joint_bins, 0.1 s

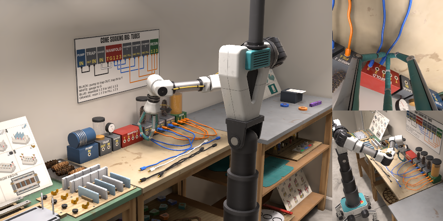R joints 58 32 -76 96 53 -83 -32, 627 -118 890, 19 1 -98, -6 100 0, 2, tips 0 -13 199, 2 1 199, -5 4 197. Torso joints 477. Base. Camera -890 1451 1634, 64 -72 -26, -75 -66 0

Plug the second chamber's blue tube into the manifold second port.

128 127 128 126 128 129 127 7 128 128 128 128 128 128 128 128 128 128 128 128 128
